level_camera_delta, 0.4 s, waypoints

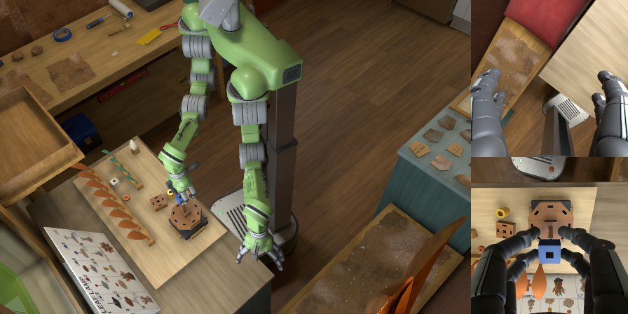R -279 1318 824, -1 100 1, 68 2 -74, 23, tips 18 -20 147, 18 20 146, -18 22 147, -18 -22 147. L 2 1351 570, 1 98 -20, -98 5 21, 126, tips 18 74 147, 18 -74 147, -18 -74 147, -18 74 147. Base. Camera 1540, -5 80 60, 100 6 0

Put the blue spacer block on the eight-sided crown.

R501506499501501498501t500500500i500500500m500489497r500512497 L500500500500500500500 B500500500
